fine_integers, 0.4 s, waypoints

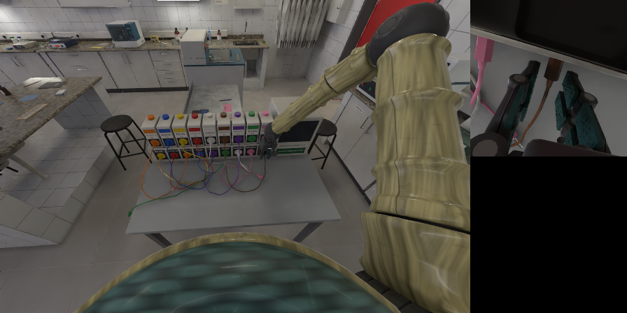R 775 -232 71, 22 0 -97, 0 -100 0, 32. Camera 130 -6 777, 67 -5 -74, -7 -100 0
77516,-23162,7115,31195,-66,3531,3223

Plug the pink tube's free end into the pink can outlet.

75282,-23105,12062,31300,2451,3460,5221
